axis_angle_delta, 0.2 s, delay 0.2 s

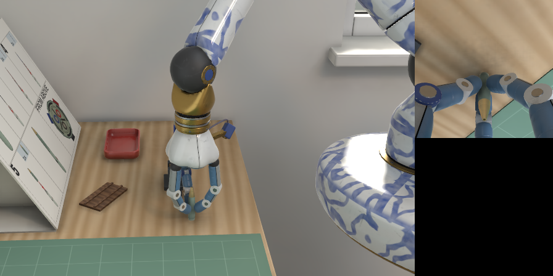R 370 266 32, 0 0 -100, -80 60 0, 7, tips 0 -11 146, 10 6 146, -10 6 147. Camera -218 1006 616, 54 -72 -43, -79 -61 2

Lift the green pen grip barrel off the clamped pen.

position: 0.0 0.0 -0.2; rotation: -0.66 0.75 -0.02 0.1; gripper: 1.1; thumb: 0.0 -0.3 0.0; index: 0.2 0.1 0.0; middle: -0.3 0.1 0.0
